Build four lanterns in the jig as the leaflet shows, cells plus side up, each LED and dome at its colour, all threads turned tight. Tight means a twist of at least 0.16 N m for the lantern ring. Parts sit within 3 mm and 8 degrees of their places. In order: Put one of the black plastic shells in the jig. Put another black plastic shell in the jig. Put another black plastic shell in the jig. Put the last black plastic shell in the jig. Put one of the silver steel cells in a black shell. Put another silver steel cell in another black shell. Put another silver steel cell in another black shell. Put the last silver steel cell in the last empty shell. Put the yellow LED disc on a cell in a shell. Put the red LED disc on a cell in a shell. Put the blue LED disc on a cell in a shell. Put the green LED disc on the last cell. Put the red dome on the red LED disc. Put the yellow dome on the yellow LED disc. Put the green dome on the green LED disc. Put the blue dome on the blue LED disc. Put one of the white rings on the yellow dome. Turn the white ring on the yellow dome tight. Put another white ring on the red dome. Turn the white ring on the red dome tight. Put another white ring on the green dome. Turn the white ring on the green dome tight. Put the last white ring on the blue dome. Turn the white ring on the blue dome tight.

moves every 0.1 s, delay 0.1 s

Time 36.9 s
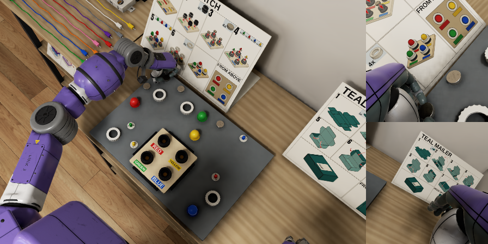C565 R544679255500600500577500563096t515488623i521606624m504606625r487607622e539665173 L484741404500600499411500454012t517473606i518437608m506456574r490460565e413694339

L500490495t500497499i501505498m500500497r500500497
L500481488501499500500t500498500i501504499m500500497r500500497
L499477474t500499500i501503499m500500497r500500497
L499479460m500500497r500499498
L499485451
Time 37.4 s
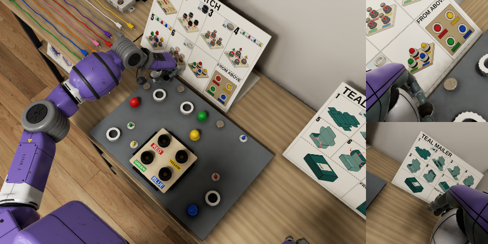C565 R544679256500600500577500563096t515488623i521606624m504606625r487607622e539665173 L483734396500600501412500453011t517472607i518436608m507456568r490460560e402691340

L500489447499499500500i500504499
L500493447
L500495447t500498498r500499499
L500497446i501505498m500499499
L499498447499499500500m500499498r500499498
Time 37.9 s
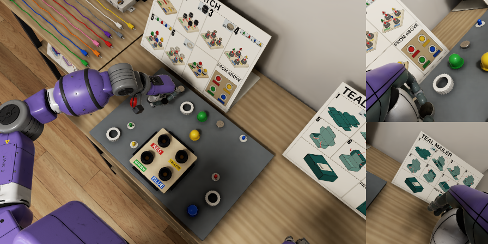C565 R544679256500600500577500563096t515488623i521606624m504606625r487607622e539665173 L483729369500600501412501452010t518471606i518436608m507456567r490458559e389690338

L500501448e490497498
L500503450e495497499
L500506462
L500509474
L500508487
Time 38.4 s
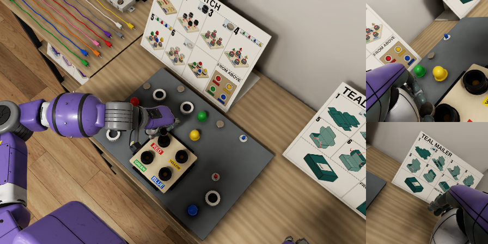C565 R544679255500600500577500563096t515488623i521606624m504606625r487607622e539665173 L483731346500600501413501451011t518471606i518437608m507455565r490458558e386690338

Lt499499499i500504498
Lt499500500m500501501r500501501
L500500500m500501502r500501502
hold
L500501501t500499499m500500502
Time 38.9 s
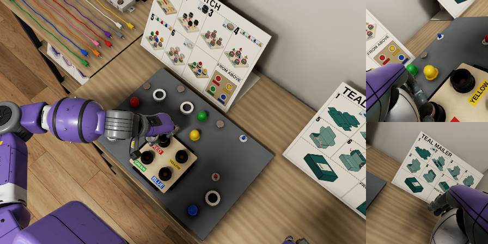C565 R544679256500600500577500563096t515488623i521606624m504606625r487607622e539665173 L483732344500600500413500451011t517472607i518437608m507456566r490459559e386690338

L499502502
L499503501
L500503500
L500502500
hold
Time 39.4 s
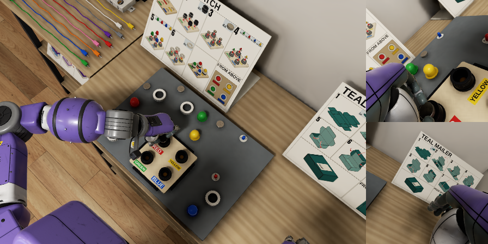C565 R544679256500600500577500563096t515488623i521606624m504606625r487607622e539665173 L483733344500600500413500451011t517472607i518437608m507456568r490459559e386691338

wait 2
Li500502499r500500501
Li500501500r500500501
Lt500501500i500499500r500500499
Lt500502500i500499500r500500499
Lt500503500i500498500
Lt500503500i500497500
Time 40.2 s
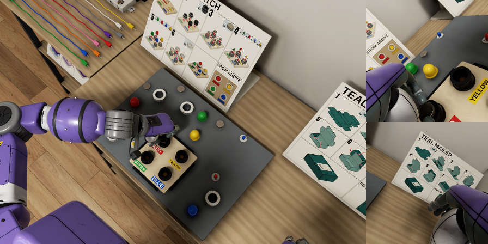C565 R544679256500600500577500563096t515488623i521606624m504606625r487607622e539665173 L483733344500600500413500451013t517474607i518436608m507456568r490459559e386691338

Lt499505500i499492500m500500501r500500501
Lt499505500i498490500m500500503r500501504
Li498491500m500500504r500501505
Lt500501500i500497500m500500504r500501504
L501499500i500501500m500500503r500500503
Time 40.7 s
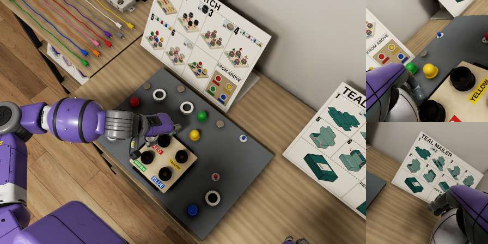C565 R544679256500600500577500563096t515488623i521606624m504606625r487607622e539665173 L483733344500600500413500451025t516480607i516424608m507456571r490460564e386691338

L508494503
L517490506
L530491510
L541494514500501500500
L547497516e547501503
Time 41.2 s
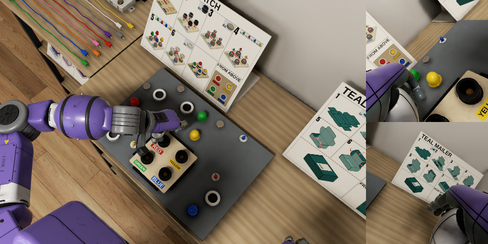C565 R544679256500600500577500563096t515488623i521606624m504606625r487607622e539665173 L491730347500600500413500452024t516480607i516426608m507456574r490460566e397691340

L549500517e549500500
L549502517501501500500e549500497
L549505517e549501494
L547508516e548502491
L542512515e544505488
